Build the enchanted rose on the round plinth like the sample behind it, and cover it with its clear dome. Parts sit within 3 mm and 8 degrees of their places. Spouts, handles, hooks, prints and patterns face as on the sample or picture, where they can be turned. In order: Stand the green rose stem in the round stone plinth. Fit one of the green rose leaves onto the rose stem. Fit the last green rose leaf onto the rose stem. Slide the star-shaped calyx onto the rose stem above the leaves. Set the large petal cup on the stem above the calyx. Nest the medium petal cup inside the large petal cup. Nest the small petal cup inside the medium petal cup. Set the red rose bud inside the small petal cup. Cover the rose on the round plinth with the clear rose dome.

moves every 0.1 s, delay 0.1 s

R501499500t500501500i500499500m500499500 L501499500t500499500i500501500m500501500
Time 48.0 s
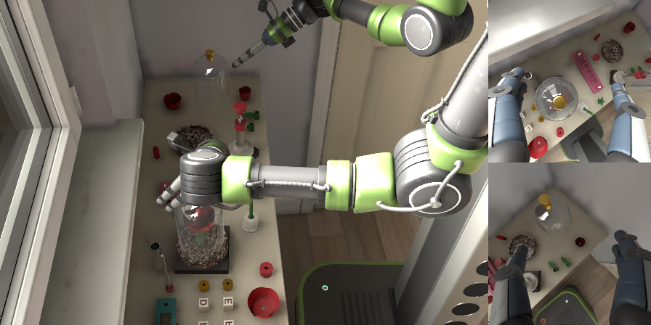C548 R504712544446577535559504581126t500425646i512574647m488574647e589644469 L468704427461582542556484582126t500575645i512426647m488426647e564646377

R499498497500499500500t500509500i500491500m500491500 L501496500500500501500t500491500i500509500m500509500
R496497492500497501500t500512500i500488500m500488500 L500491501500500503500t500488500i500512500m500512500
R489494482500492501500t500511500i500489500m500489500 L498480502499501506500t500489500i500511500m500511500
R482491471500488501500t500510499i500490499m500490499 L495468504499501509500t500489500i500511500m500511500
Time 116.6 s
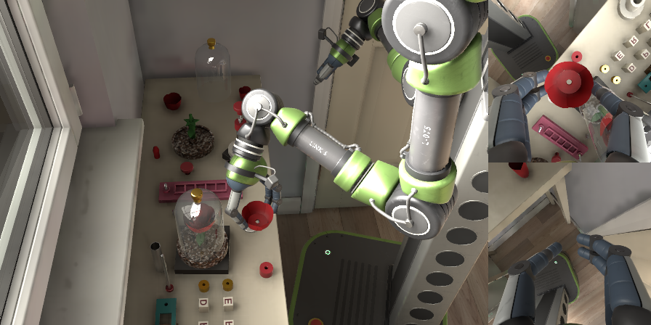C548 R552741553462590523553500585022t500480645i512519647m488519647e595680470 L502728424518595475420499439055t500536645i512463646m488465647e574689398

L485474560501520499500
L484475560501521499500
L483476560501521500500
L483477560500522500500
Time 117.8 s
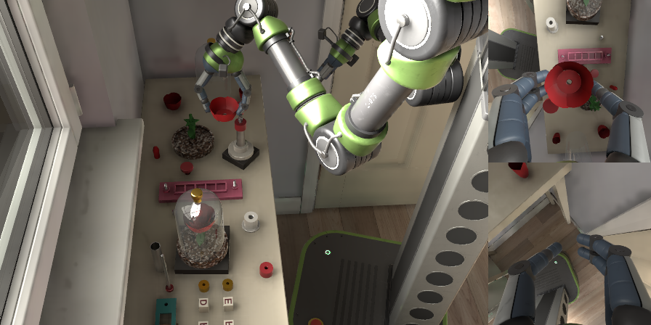C548 R552741553462590523553500585022t500480645i512519647m488519647e595680470 L484707486497595468401500511055t500536645i512463646m488465647e546685433

L487519557501519501500
L489531550501518501500
L494541537501516500500
L497544524502513500500
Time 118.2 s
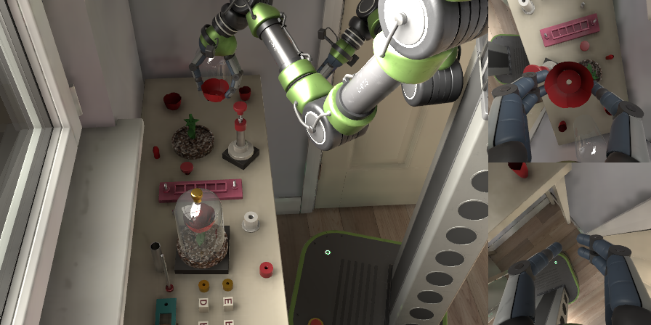C548 R552741553462590523553500585022t500480645i512519647m488519647e595680470 L479712506490595470406500533055t500536645i512463646m488465647e542681444

L499538512502509500500
L501528504502506500500
L501516501
hold
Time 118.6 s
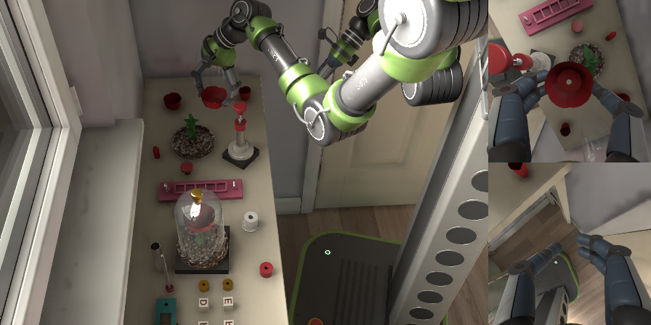C548 R552741553462590523553500585022t500480645i512519647m488519647e595680470 L478725513486595472411500545055t500536645i512463646m488465647e542680445

hold
hold
hold
hold
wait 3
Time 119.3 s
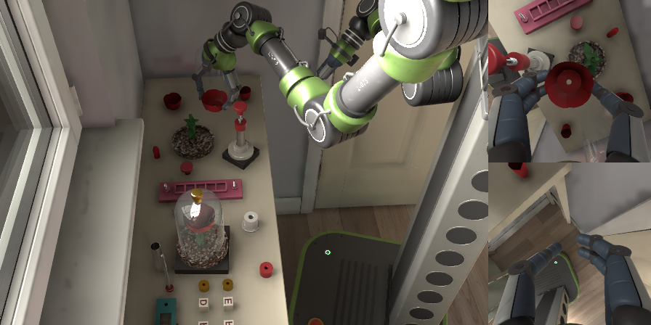C548 R552741553462590523553500585022t500480645i512519647m488519647e595680470 L478727513486595473411500546055t500536645i512463646m488465647e542681444

hold
hold
L501499498
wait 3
L496499498
L489499496
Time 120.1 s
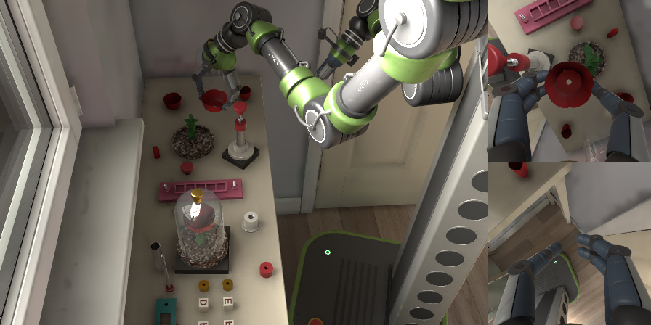C548 R552741553462590523553500585022t500480645i512519647m488519647e595680470 L478727513486595473411500546055t500536645i512463646m488465647e542681444

L480498493
L473498491
L470498490
L469499490
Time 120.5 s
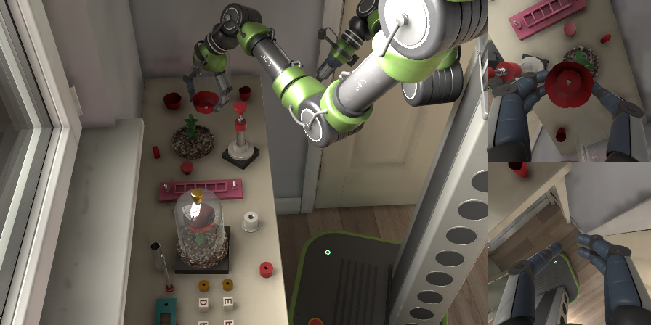C548 R552741553462590523553500585022t500480645i512519647m488519647e595680470 L471726511486595473411500546055t500536645i512463646m488465647e540680444

L476501492
L483503494
L492503497
L497502498
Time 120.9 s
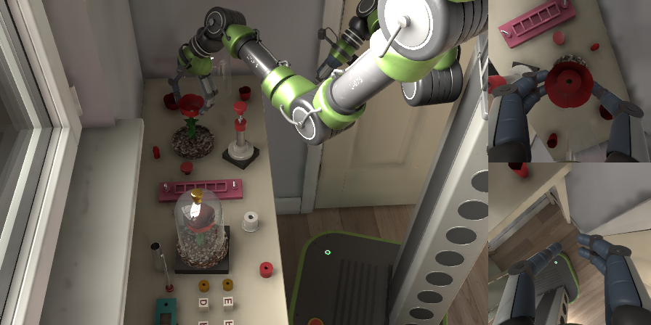C548 R552741553462590523553500585022t500480645i512519647m488519647e595680470 L463727508486595473411500546055t500536645i512463646m488465647e536679445

hold
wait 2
L501500499
L501501499
L501502499
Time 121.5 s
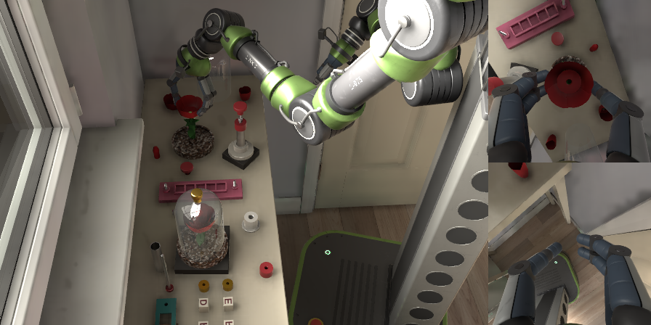C548 R552741553462590523553500585022t500480645i512519647m488519647e595680470 L462728508486595473411500546055t500536645i512463646m488465647e535678445

L501503500
L501503500
L501503500
L501503499
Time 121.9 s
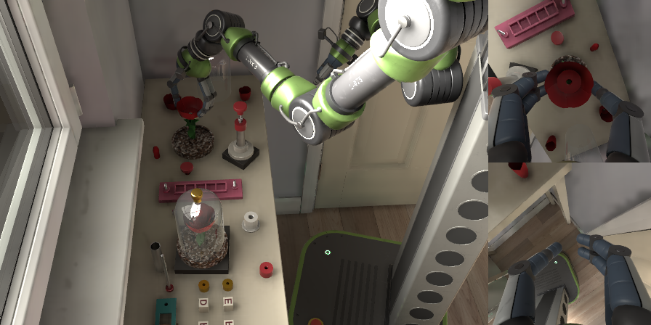C548 R552741553462590523553500585022t500480645i512519647m488519647e595680470 L462729509486595473411500546055t500536645i512463646m488465647e535678445

L501503499
L500503499
L500504499
L500505500
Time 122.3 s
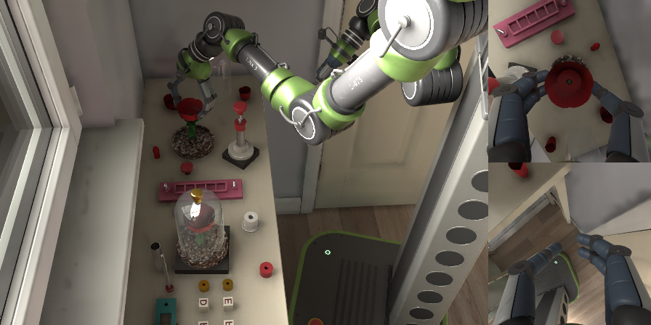C548 R552741553462590523553500585022t500480645i512519647m488519647e595680470 L462730509486595473411500546055t500536645i512463646m488465647e535678445

L500507500
L500507500
L500507500
L500506500
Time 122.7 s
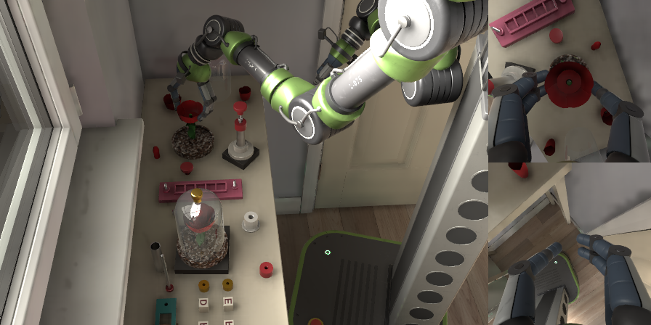C548 R552741553462590523553500585022t500480645i512519647m488519647e595680470 L462733509486595473411500546055t500536645i512463646m488465647e535678445

L500506500
L500505499
L501503499
hold
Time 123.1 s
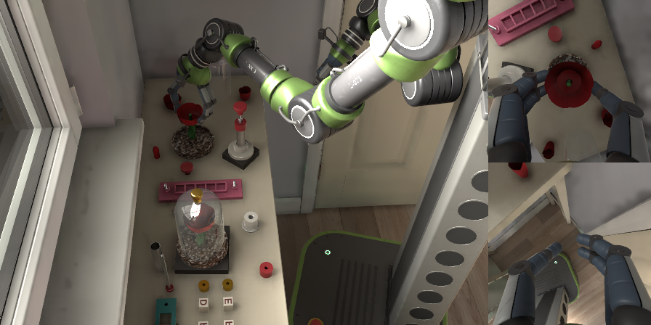C548 R552741553462590523553500585022t500480645i512519647m488519647e595680470 L462735509486595473411500546055t500536645i512463646m488465647e535678445

hold
hold
Lt500493500i500507500m500507499
Lt500497500i500503500m500503500
Lt500501500i500499500m500499500
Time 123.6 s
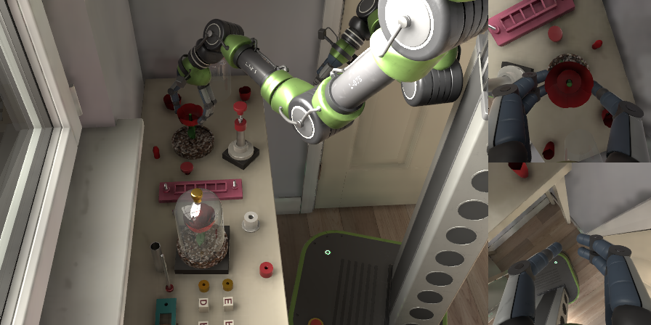C548 R552741553462590523553500585022t500480645i512519647m488519647e595680470 L462735509486595473411500546056t500537645i512463647m488465647e535678445

Lt500501500i500498500m500498500
Lt500503500i500497500m500497500
Lt500504500i500496500m500496500
Lt500506500i500494500m500493500
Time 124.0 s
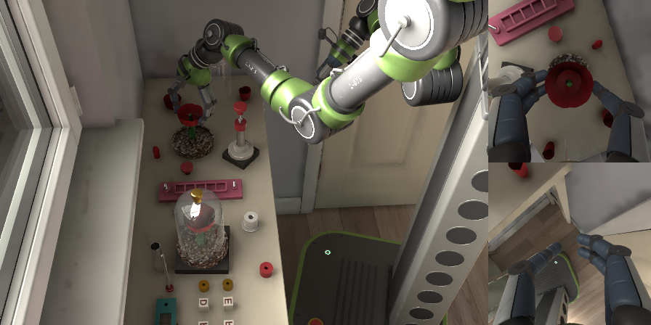C548 R552741553462590523553500585022t500480645i512519647m488519647e595680470 L462735509486595473411500546061t500539645i512461647m488463647e535678445

Li500496500
hold
hold
Rt500497500i500503500m500502500 Lt500501500
R501502501501499500500t500489500i500511500m500511500 L500495499
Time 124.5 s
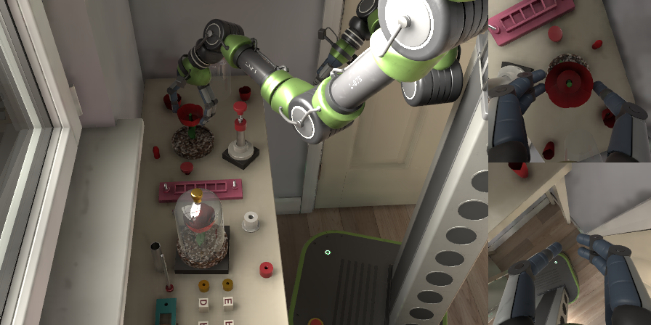C548 R552741553462590523553500585022t500480645i512519647m488519647e595680470 L462735509486595473411500546071t500544645i512456647m488457647e535678445

R501505503502497499500t500481500i500519500m500519500 L501488498
R500513507505493499500 L503478490
R499520510507489498500 L507471478500501500500
R498526513510485498500 L514472462
